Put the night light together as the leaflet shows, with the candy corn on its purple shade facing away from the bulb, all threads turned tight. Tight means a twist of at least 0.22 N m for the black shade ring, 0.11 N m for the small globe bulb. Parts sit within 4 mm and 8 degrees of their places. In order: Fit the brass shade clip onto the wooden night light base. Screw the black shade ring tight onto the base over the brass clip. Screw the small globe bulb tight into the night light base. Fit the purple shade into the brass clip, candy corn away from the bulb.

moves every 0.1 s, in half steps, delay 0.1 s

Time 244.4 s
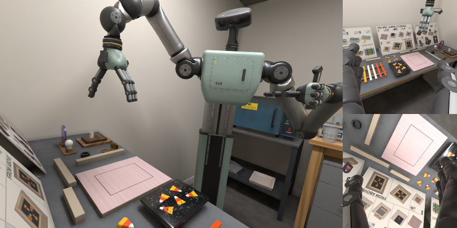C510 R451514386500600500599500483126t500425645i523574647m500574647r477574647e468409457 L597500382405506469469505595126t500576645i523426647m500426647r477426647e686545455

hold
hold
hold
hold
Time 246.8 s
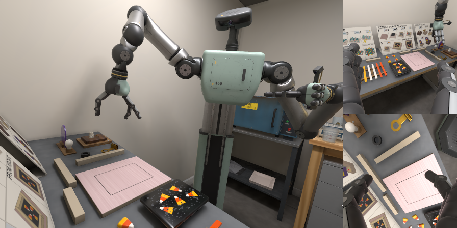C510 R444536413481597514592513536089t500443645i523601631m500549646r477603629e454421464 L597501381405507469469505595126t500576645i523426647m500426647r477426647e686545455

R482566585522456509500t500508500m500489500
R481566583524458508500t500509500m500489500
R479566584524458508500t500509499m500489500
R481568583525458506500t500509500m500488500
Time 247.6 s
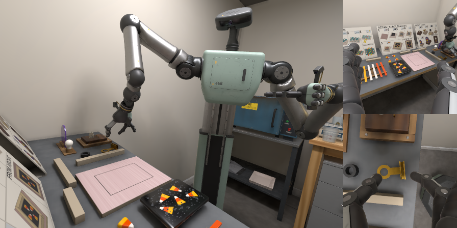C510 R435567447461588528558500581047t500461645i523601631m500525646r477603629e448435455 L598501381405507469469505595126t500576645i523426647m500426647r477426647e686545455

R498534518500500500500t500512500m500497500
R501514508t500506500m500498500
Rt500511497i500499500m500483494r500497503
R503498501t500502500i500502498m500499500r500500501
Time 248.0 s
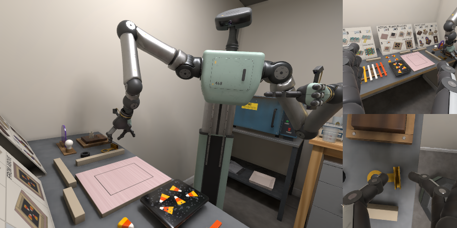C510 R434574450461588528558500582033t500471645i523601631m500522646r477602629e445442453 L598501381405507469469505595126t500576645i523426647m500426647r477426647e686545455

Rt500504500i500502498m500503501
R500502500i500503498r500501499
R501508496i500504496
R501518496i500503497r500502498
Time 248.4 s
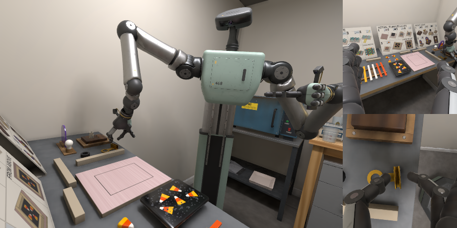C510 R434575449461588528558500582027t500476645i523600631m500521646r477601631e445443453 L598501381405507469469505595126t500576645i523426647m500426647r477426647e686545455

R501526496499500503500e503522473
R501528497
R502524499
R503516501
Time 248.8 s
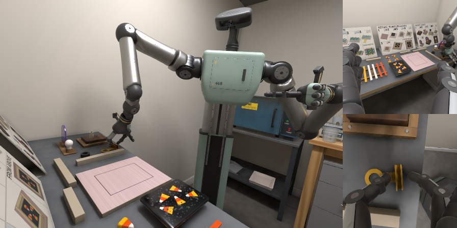C510 R434580448460587527558501582027t500476645i523603629m500521646r477601631e446447449 L598501381405507469469505595126t500576645i523426647m500426647r477426647e686545455

hold
R501500502
Rm500499500r500502498
Rt500504500m500496500
Rt500507500m500492500
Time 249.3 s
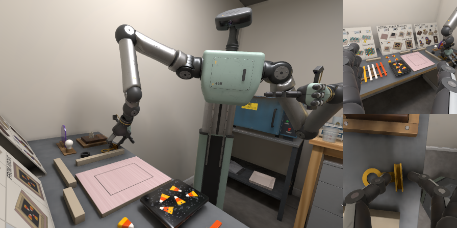C510 R434582448460588527558501582027t500476645i523603629m500521646r477601631e445449448 L598501381405507469469505595126t500576645i523426647m500426647r477426647e686545455

Rt500510500m500495500
Rt500504500m500495500
Rt500505500m500496500
Rt500505498i500499501m500491497r500502498
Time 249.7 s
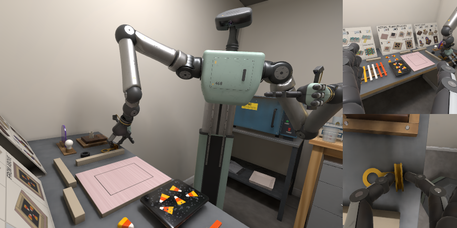C510 R434582448460588527558501582014t500484645i523603629m500515646r477600631e445449448 L598501381405507469469505595126t500576645i523426647m500426647r477426647e686545455

Rt500516494i500495504m500477489r500499501
Rt500523488i500494505m500466479r500496503
R501488502i500494505m500469481r500493505
R501472502499498498500t500521490i500494505m500470483r500493505
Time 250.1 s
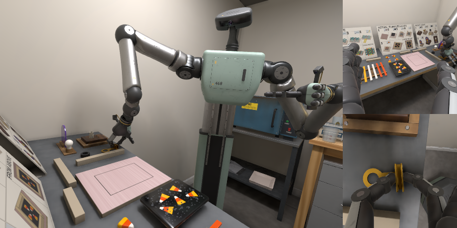C510 R434582448460588527558501582007t500486644i523599632m500511645r477599633e445449448 L598501381405507469469505595126t500576645i523426647m500426647r477426647e686545455

R501452504t500519491i500494505m500472484r500493505
R501434504499500498500t500518491i500493505m500473485r500493504
R494430506499502496500t500518492i500493504m500473486r500493504
R484438514t500517492i500494504m500474486r500493504
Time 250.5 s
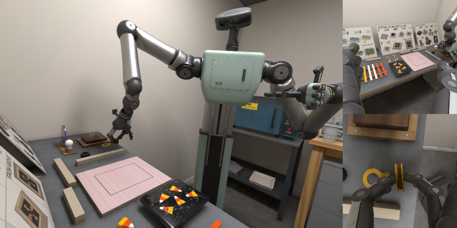C510 R434573448461588526557500582007t500487644i523592638m500511645r477590639e446441454 L598501381405507469469505595126t500576645i523426647m500426647r477426647e686545455

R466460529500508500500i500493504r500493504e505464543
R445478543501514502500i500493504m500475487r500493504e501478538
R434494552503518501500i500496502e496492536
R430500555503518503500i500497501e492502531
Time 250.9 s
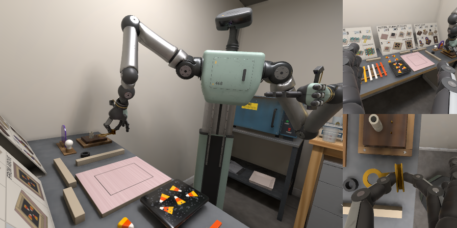C510 R427564454464589528562500579007t500487644i523584643m500511646r477581644e447432465 L598501381405506469469505595126t500576645i523426647m500426647r477426647e686545455

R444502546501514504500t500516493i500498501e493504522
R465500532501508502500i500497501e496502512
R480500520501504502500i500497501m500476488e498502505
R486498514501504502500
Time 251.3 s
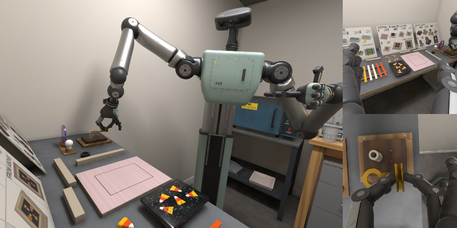C510 R415564464466588533570500572007t500486644i523580644m500511646r477579645e445433470 L597501381405507469469505595126t500576645i523426647m500426647r477426647e686545455

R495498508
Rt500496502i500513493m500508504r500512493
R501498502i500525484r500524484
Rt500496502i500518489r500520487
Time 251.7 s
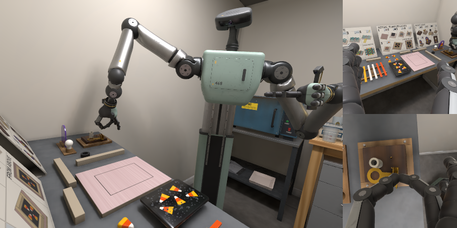C510 R413564465466588534571500571000t500491643i523580644m500504643r477581644e445433471 L598501381405507469469505595126t500576645i523426647m500426647r477426647e686545455

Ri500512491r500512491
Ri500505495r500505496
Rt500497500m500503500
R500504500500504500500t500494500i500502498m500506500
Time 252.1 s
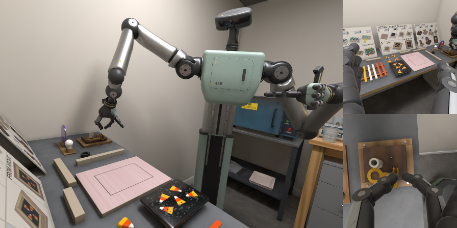C510 R413564465466588534571500571006t500487645i523600631m500511646r477601631e445433471 L598501381405507469469505595126t500576645i523426647m500426647r477426647e686545455

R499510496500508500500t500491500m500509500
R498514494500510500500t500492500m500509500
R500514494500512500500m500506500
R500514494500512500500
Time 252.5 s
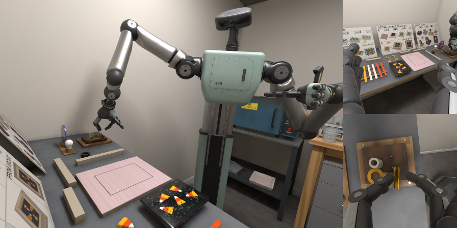C510 R412566464468588536574500567021t500480645i523602629m500519646r477603629e444436470 L598501381405507469469505595126t500576645i523426647m500426647r477426647e686545455

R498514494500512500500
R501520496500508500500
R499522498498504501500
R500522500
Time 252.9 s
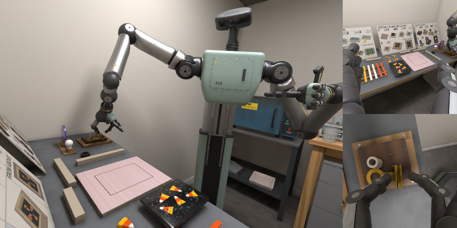C510 R412571463471588538579500561026t500477645i523602629m500522646r477603629e442441468 L598501381405507469469505595126t500576645i523426647m500426647r477426647e686545455

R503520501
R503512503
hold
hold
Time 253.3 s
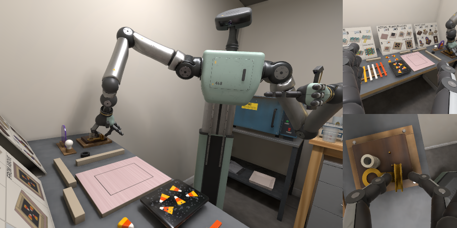C510 R412575463471588538580500560026t500477645i523602629m500522646r477603629e440445468 L597501381405507469469505595126t500576645i523426647m500426647r477426647e686545455

Rt500501500m500499500
Rt500504500m500495500
Rt500508500m500492500
Rt500504500m500496500
Rt500504500m500495500
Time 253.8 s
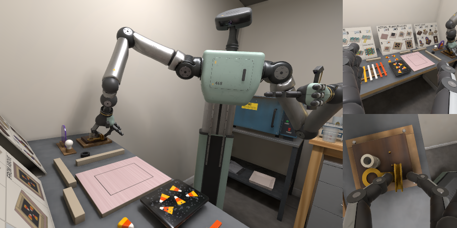C510 R412575463471588538580500560020t500480645i523602629m500518646r477603629e440445468 L598501381405507469469505595126t500576645i523426647m500426647r477426647e686545455

Rt500504500m500496500
Rt500507498i500498502m500489496r500499501
Rt500518492i500496503m500473486r500496503
R503496501t500524487i500494505m500465478r500494505
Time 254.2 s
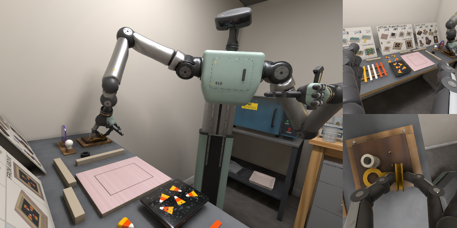C510 R412575463471588538580500560010t500485645i523602629m500513646r477603629e440445468 L598501381405507469469505595126t500576645i523426647m500426647r477426647e686545455

R503488501t500522488i500494505m500468481r500494505
R503476501t500522489i500494505m500469482r500494505
R504464501t500521490i500493505r500494505
R505456502i500493504r500493505
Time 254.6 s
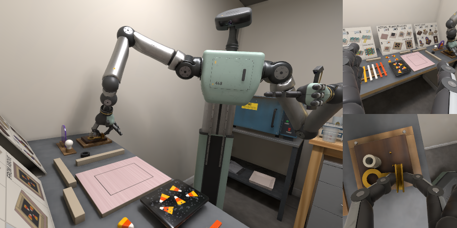C510 R412573462471588538580500560006t500487644i523596635m500511645r477596635e441443469 L597501381405507469469505595126t500576645i523426647m500426647r477426647e686545455

R505460507500494500500i500493504
R505472513500484500500i500493504
R506482517501480502500t500520490i500494503m500470483r500496502
R506488517501482502500i500494503r500496502
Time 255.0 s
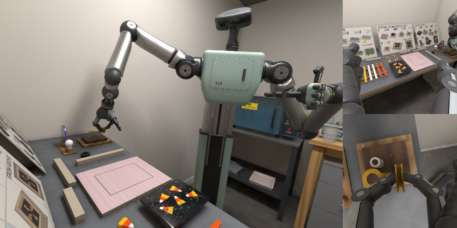C510 R412565464469588536576500565006t500487644i523587640m500511645r477589640e444436471 L598501381405507469469505595126t500576645i523426647m500426647r477426647e686545455

R505494513500490500500i500495503m500471483r500496502
R502496506t500519491m500471484r500495502
Ri500496502r500495502
Rr500495502
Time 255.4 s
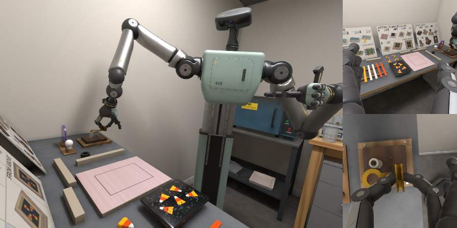C510 R413564466466588533570500571006t500487644i523581643m500511645r477584642e445433472 L598501381405507469469505595126t500576645i523426647m500426647r477426647e686545455

Rr500496502
hold
R503496503
R504496505
Ri500499501m500472484
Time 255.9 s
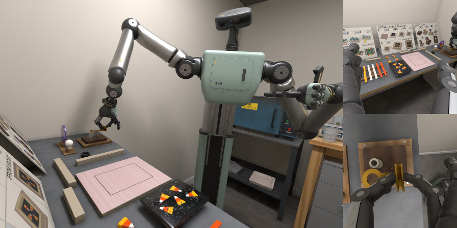C510 R413564466466588534571500571007t500487644i523578644m500511645r477578645e445433472 L598501381405507469469505595126t500576645i523426647m500426647r477426647e686545455

hold
hold
R489500510
R478502521
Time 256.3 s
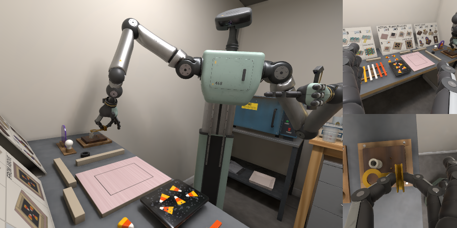C510 R413564466466588534570500571007t500487644i523578645m500511645r477578645e445432472 L598501381405507469469505595126t500576645i523426647m500426647r477426647e686545455

R477504523
R480504520
R486502514
R492500507
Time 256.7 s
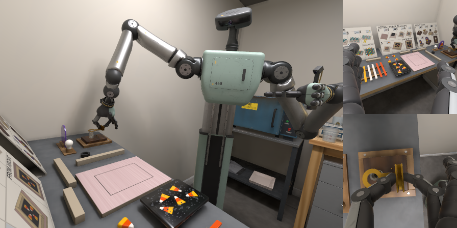C510 R408565471466588534571500571007t500487644i523577645m500511645r477578645e444433474 L597501381405507469469505595126t500576645i523426647m500426647r477426647e686545455

R499502504
R503506503
R503512503
R501516502
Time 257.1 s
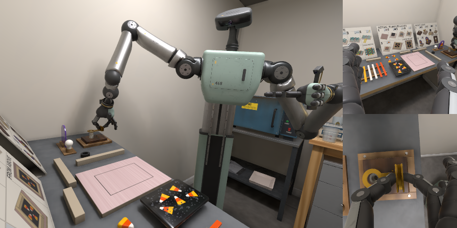C510 R407566471466588534571500571007t500487644i523577645m500511645r477578645e444434475 L598501381405507469469505595126t500576645i523426647m500426647r477426647e686545455

R501518502
R501520502e493520492
R503520501
R503520501
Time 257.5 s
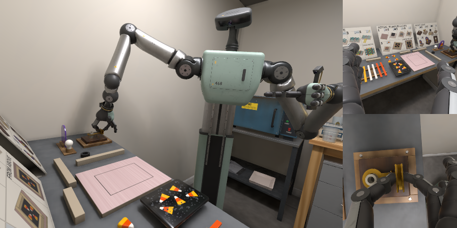C510 R407571471466588534571500571007t500487644i523577645m500511645r477578645e442438474 L597501381405507469469505595126t500576645i523426647m500426647r477426647e686545455

R504520501
R504522501t500516493m500471484
R501512502m500472485
Rt500515493m500473486
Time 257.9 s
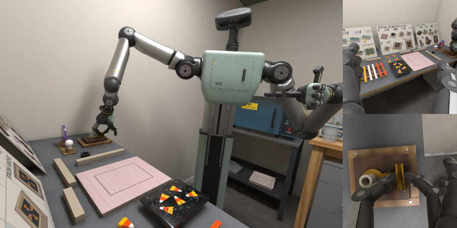C510 R407575471466588534571500571006t500487644i523577645m500512646r477578645e440442474 L597501381405507469469505595126t500576645i523426647m500426647r477426647e686545454

Rm500474486
Rm500475487
Rt500512495m500481491
Rt500504499m500493498
Rt500499500m500500501
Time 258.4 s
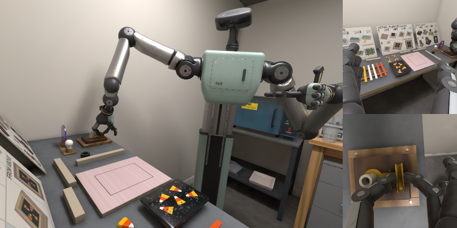C510 R407575471466588534571500571007t500487644i523577645m500512646r477578645e440443474 L598501381405507469469505595126t500576645i523426647m500426647r477426647e686545454

Rm500501500
Rt500499499
Rt500499500m500500499
Rt500497500m500502499
hold
R503498501t500497501
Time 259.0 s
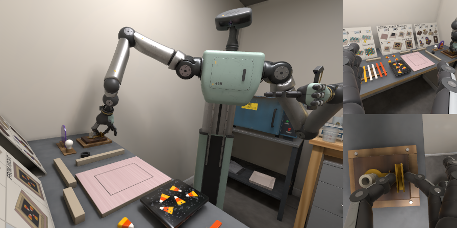C510 R407575471466588534571500571012t500485643i523577645m500515646r477578645e440443474 L598501381405507469469505595126t500576645i523426647m500426647r477426647e686545454

R503484501
R503464501t500497501
R501442497t500499501i500510495m500501501r500510495
R504432488499500498500t500497501i500516491m500503501r500516491
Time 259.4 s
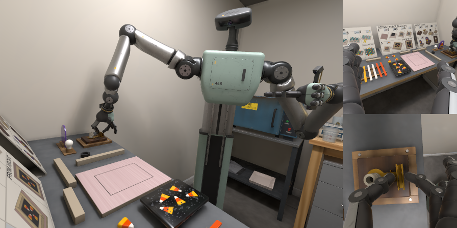C510 R407571471466588534570500571016t500482644i523578645m500516646r477578645e442439474 L597501381405507469469505595126t500576645i523426647m500426647r477426647e686545454

R507446459494496489500t500494501i500519488m500507501r500516490
R507472430487490481500t500490500m500510500r500513491
R505490407483486476500t500488500i500510492m500511500r500510492e501498497
R505500396482486474500t500487500i500506495m500512500r500507494
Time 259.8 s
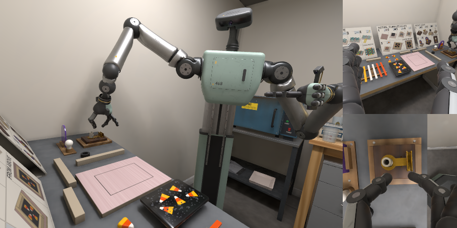C510 R408561459473593526567499574030t500476645i523597634m500523647r477596634e446431475 L598501381405506469469505595126t500576645i523426647m500426647r477426647e686545454

R507502395482486474500i500505496m500509500r500505496
R509500395480486475500
R510500397479486476500
R510506403477486478500
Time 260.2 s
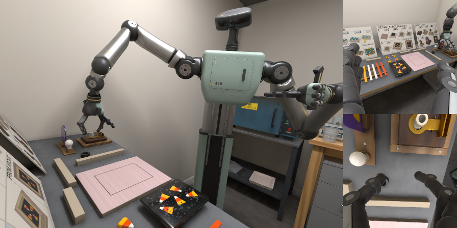C510 R409562436489599511558497581050t500466645i523603629m500533647r477603629e444435473 L597501381405507469469505595126t500576645i523426647m500426647r477426647e686545455

R508530427483490483500
R505552456490494491500t500499500
R503556480494496496500
R501540496
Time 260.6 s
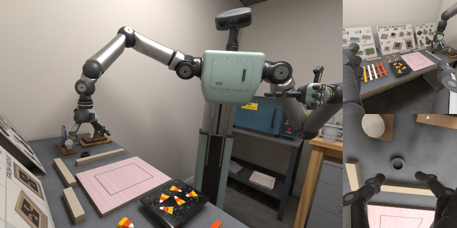C510 R411571421500600501553499585051t500465645i523603629m500534647r477603629e440444469 L598501381405507469469505595126t500576645i523426647m500426647r477426647e686545455

R501520502
hold
hold
hold
